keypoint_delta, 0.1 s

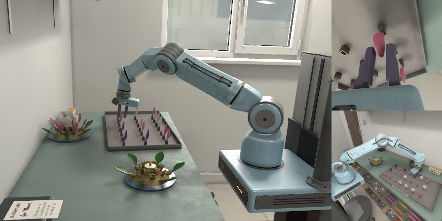R -199 440 1488, -15 99 2, -99 -15 3, 19. Base. Camera 508, 1 27 96, 100 -4 0

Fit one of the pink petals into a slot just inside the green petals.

R500506500 B500500500
